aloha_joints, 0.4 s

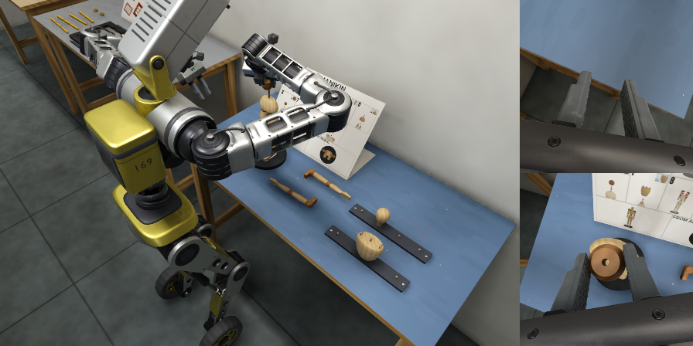R joints 95 21 -80 112 -109 82 60, 436 34 333, 46 29 -84, 53 -85 0, 34. L joints 46 87 -64 102 -60 58 -76, 383 352 155, 16 -56 -82, -97 -26 -1, 31. Torso joints 416. Base. Camera -257 -738 979, 45 53 -72, 75 -66 -1
[0.808, 1.520, -1.124, 1.772, -1.049, 1.020, -1.318, 0.28, 1.666, 0.369, -1.398, 1.963, -1.907, 1.431, 1.050, 0.31, 0.416, 0.000, 0.000, 0.000]

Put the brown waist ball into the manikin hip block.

[0.808, 1.520, -1.124, 1.773, -1.049, 1.020, -1.318, 0.28, 1.657, 0.360, -1.404, 1.931, -1.924, 1.413, 1.031, 0.22, 0.416, 0.000, 0.000, 0.000]
